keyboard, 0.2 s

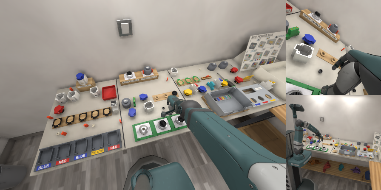R 158 519 265, 0 100 0, 3 0 100, 34, tips 15 13 124, 15 80 126, 7 44 74. Base. Head 76 55. Camera 633, 0 82 57, 100 0 0

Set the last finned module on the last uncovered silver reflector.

> d21 w39 e2 x1
